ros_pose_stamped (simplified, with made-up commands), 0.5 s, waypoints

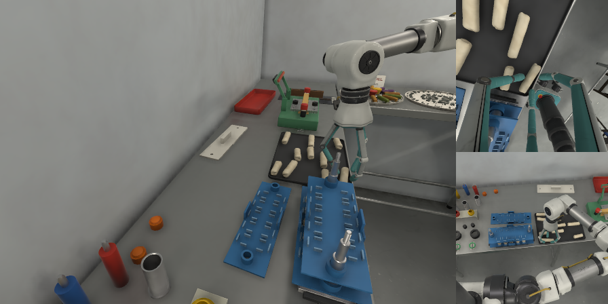R 399 -340 31, -15 1 -99, -99 5 16, 38, tips 0 -26 199, 22 13 199, -22 12 200. Base. Camera 488 263 414, 35 -78 -52, -92 -40 -2
pose: {position: {x: 0.3990, y: -0.3402, z: 0.0306}, orientation: {x: 0.688, y: -0.722, z: -0.057, w: 0.053}}
gripper: {position: 0.0379}
thumb: {thumb_x: 0.0000, thumb_y: -0.0256, thumb_z: 0.1991}
index: {index_x: 0.0219, index_y: 0.0126, index_z: 0.1991}
middle: {middle_x: -0.0219, middle_y: 0.0124, middle_z: 0.1996}
base: {forward: 0.0000, left: 0.0000, turn_left: 0.000}

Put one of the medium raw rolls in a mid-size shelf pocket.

pose: {position: {x: 0.3993, y: -0.3401, z: 0.0208}, orientation: {x: 0.688, y: -0.722, z: -0.057, w: 0.052}}
gripper: {position: 0.0349}
thumb: {thumb_x: 0.0000, thumb_y: -0.0236, thumb_z: 0.2001}
index: {index_x: 0.0199, index_y: 0.0116, index_z: 0.2001}
middle: {middle_x: -0.0189, middle_y: 0.0114, middle_z: 0.1996}
base: {forward: 0.0000, left: -0.0001, turn_left: 0.000}
